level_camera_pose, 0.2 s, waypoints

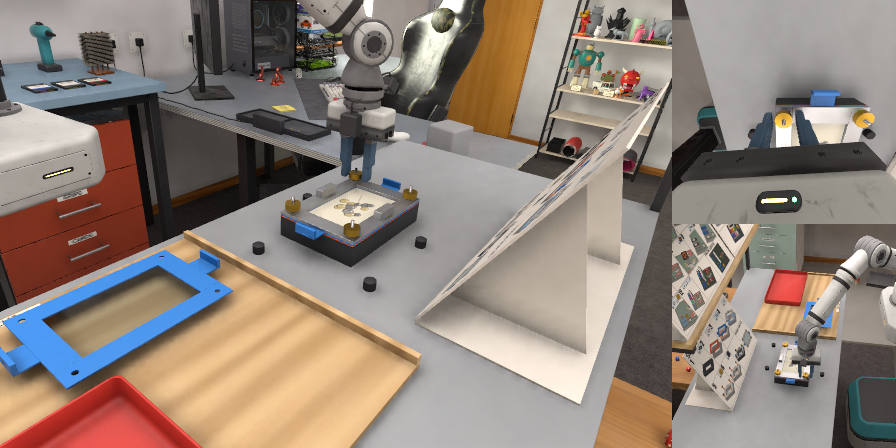R 55 308 779, 0 100 0, 85 0 -53, 32. Base. Camera 369, 3 47 88, 100 -6 0
R514577445500600500585500447032 B500500500

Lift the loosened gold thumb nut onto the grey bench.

R514577445500600500548500412032
